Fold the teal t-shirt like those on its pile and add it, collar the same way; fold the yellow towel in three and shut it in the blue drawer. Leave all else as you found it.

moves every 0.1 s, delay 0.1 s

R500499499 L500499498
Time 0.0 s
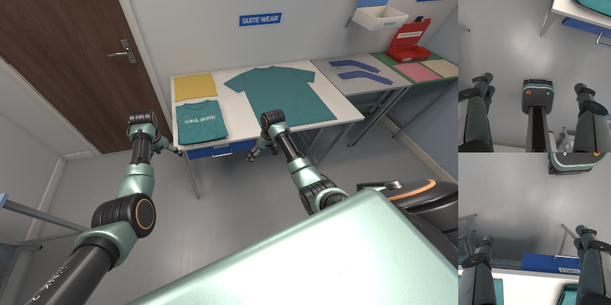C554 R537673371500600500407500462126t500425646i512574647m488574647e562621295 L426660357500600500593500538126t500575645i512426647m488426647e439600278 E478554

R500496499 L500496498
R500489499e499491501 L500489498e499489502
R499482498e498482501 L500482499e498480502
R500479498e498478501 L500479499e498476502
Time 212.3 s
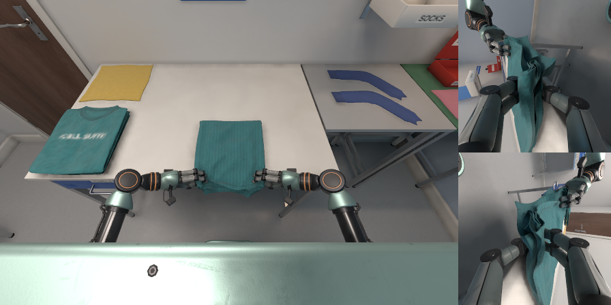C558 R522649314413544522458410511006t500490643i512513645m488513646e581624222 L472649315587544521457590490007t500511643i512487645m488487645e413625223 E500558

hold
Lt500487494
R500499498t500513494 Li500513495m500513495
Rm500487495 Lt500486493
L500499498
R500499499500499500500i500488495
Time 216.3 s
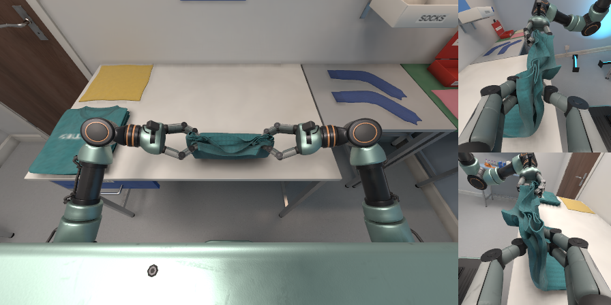C558 R523605326407534512504477597005t500490643i512512645m488512646e594619248 L472605327594534510502523403006t500511643i512487646m488488646e402621251 E500558

R500475508490502503500 L500475508490498497500
R500474508490502503500 L500475508489498497500
R500475507490502503500 L500475508490498497500
R500475506490502503500 L500475507491498497500
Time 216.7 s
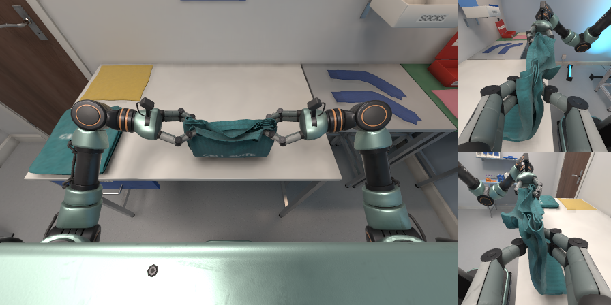C558 R523593331406531509508494600005t500490643i512512645m488512646e593617259 L472593331595531507506506400006t500511643i512487646m488488646e402619262 E500558

R500475505491501503500 L500474505491498498500
R500475505492501502500 L500475504491498498500
R500475503493501502500t500513494 L500476503493499498500
R500475503494501501500 L500476502495500498500
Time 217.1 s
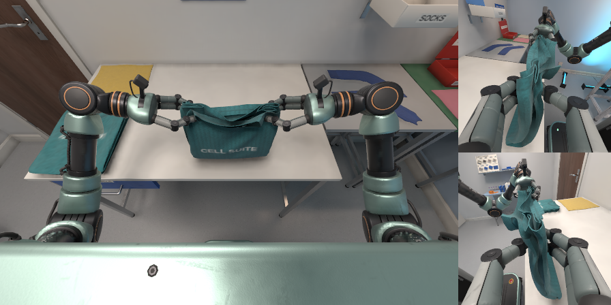C558 R523582333405529507509507599005t500490643i512512645m488512646e593614268 L472583333596529506508493401006t500511643i512487646m488488646e402615270 E500558

R500476502495501501500 L500476502495500499500
R500477502496500501500 L500476502495499499500
R500478501496500501500 L500477501496499499500
R500479501496501501500 L500480501497500500500
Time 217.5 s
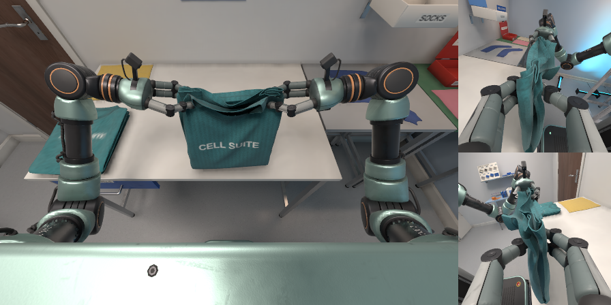C558 R523574334404529506510513599005t500490643i512512645m488512646e592611273 L472574335596528504509486401006t500511643i512487646m488488646e403613275 E500558

R500481500497501501500 L500481501497500500500
R500482500497500501500 L500482500497500499500
R500484500497500501500 L500484500497500499500
R499487500498500500500 L499487500497500499500
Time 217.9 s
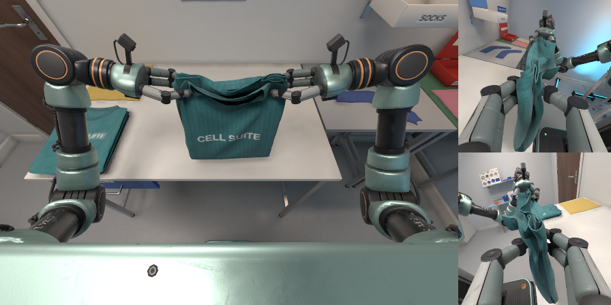C558 R523565335404528505510519598005t500490643i512512645m488512646e592608280 L472566335596528503508481402006t500511643i512487646m488488646e404609282 E500558

R500492499499500500500 L499492499i500513495
hold
hold
R500499499
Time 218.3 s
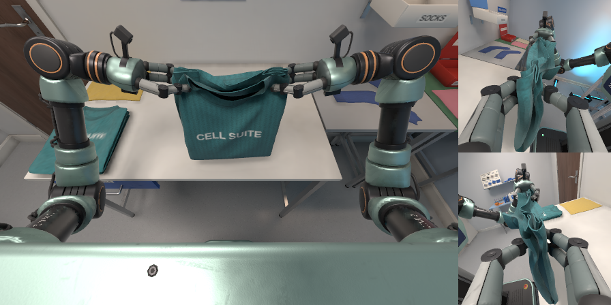C558 R523564335404528505510520597005t500490643i512512645m488512646e592607281 L472564335596527502508479402006t500511643i512487646m488488646e404608283 E500558

L500499499
hold
hold
hold
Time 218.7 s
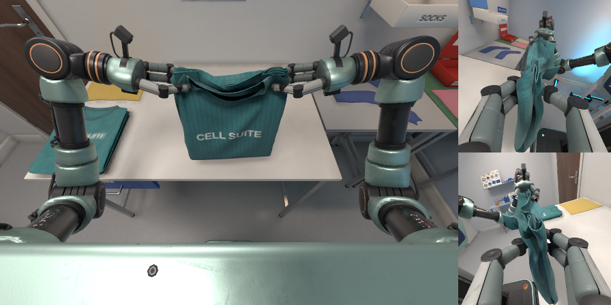C558 R523564335404528505510520597005t500490643i512512645m488512646e592607281 L472564336596527502508480402006t500511643i512487646m488488646e404608283 E500558

hold
hold
hold
hold
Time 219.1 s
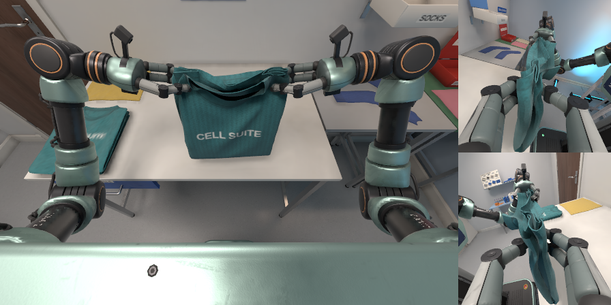C558 R523564335404528505510520597005t500490643i512512645m488512646e591607281 L472564336596527502508480402006t500511643i512487646m488488646e404608283 E500558

hold
hold
hold
hold
hold
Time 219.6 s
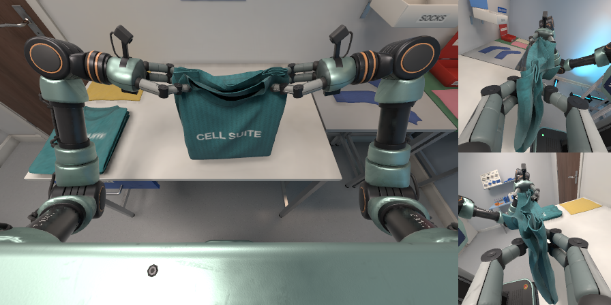C558 R523564335404528505510520597005t500490643i512512645m488512646e591607281 L472564336596527502508480402006t500511643i512487646m488488646e404608283 E500558

hold
B500501500
B501505500
B502511500
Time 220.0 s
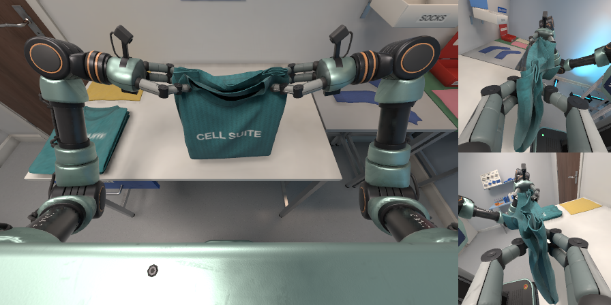C558 R523564335404527505510520597005t500490643i512512645m488512646e591607281 L472564336596527503508480402006t500511643i512487646m488488646e403608283 E500558

B502519500
L497499499500500500500 B502527500
L496499498 B503534499
B505540499
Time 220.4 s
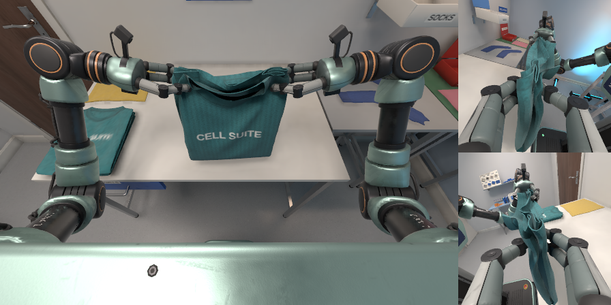C558 R523564335404527505510520597005t500490643i512512645m488512646e592607281 L471564335596528502508480402006t500511643i512487646m488488646e405608283 E500558

B505546500
B505551500
B506556499
B507561499
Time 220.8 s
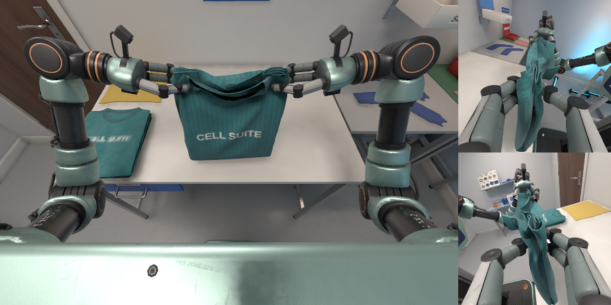C558 R523564335404528505510520597005t500490643i512512645m488512646e594607281 L472564335596527502508480402006t500511643i512487646m488488646e406608283 E500558

L499499499 B507566499
B507567499
B507570499
B507571499
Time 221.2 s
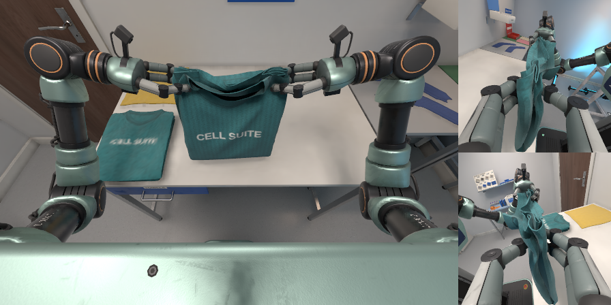C558 R523564335404528505510520597005t500490643i512512645m488512646e592607281 L472564336596527502508480402006t500511643i512487646m488488646e404608283 E500558

B507572499
B508572499
B508571499
B507567500
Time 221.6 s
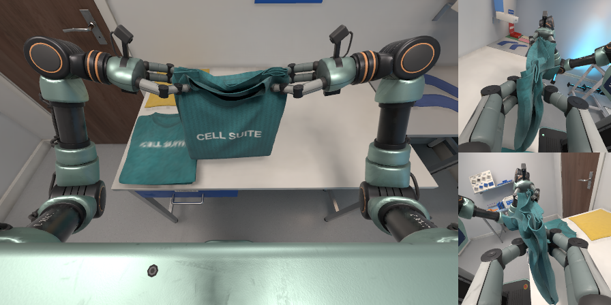C558 R523564335404528505510520597005t500490643i512512645m488512646e592607281 L472564336596527503508480402006t500511643i512487646m488488646e404608283 E500558

B506564500
B506560499
B506558499
B506552499
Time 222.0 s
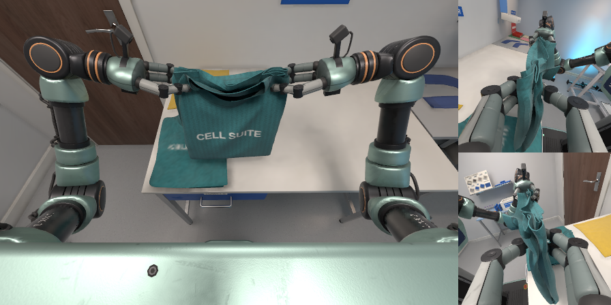C558 R523563335404528505510520597005t500490643i512512645m488512646e595607281 L472564335596527502508480402006t500511643i512487646m488488646e407608283 E500558

B505547499
B504540500
B504535500
B503527500
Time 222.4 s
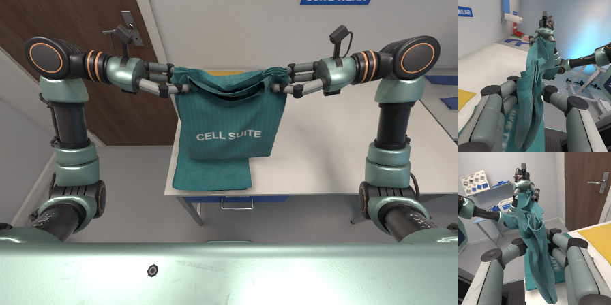C558 R523564335404528505510520597005t500490643i512512645m488512646e594607281 L472564335596527502508480402006t500511643i512487646m488488646e407608283 E500558

B502520499
B501511500
hold
hold
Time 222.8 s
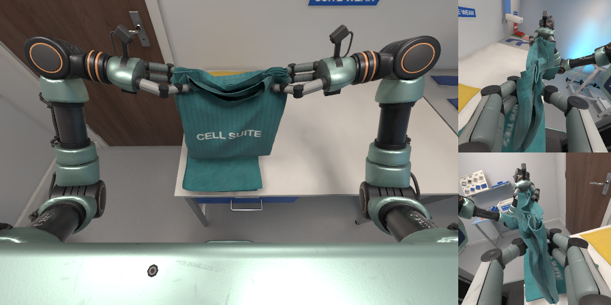C558 R523563335404528505510520597005t500490643i512512645m488512646e593607281 L472564335596527502508480402006t500511643i512487646m488488646e405608283 E500558

hold
hold
hold
hold
